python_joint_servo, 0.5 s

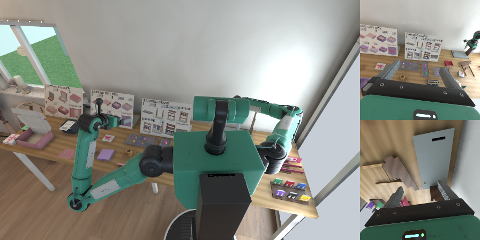R joints 86 43 -100 85 85 -92 147, 621 -316 150, -16 -21 -96, 96 -24 -11, 94. L joints -19 58 80 138 -77 93 7, 337 454 487, 80 -29 -53, -34 -94 0, 110. Torso joints 681. Base. Camera -404 135 1096, 76 0 -65, -2 -100 -2
right.servo_j([1.496, 0.743, -1.741, 1.492, 1.490, -1.611, 2.564])
right.gripper.move(0.094)
left.servo_j([-0.326, 1.010, 1.399, 2.414, -1.344, 1.617, 0.121])
left.gripper.move(0.110)
torso.move(0.681)
base.move(0.000, 0.000, 0.000)

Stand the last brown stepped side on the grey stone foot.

right.servo_j([1.432, 0.884, -1.623, 1.578, 1.692, -1.405, 2.445])
right.gripper.move(0.096)
left.servo_j([-0.324, 1.019, 1.402, 2.411, -1.341, 1.619, 0.128])
torso.move(0.678)
